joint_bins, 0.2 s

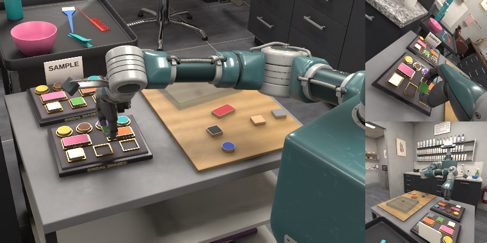R joints 73 16 -76 88 36 -97 84, 616 26 79, -1 0 -100, 94 -35 -1, 25, tips 15 27 124, 24 67 125, 7 67 125, -10 43 56, -22 42 51. Torso joints 645. Camera -156 518 734, 60 -55 -57, -66 -75 4

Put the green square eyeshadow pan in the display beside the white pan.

126 122 124 121 126 131 132 28 128 128 128 128 128 128 128 128 128 128 128 128 128 128 128 129
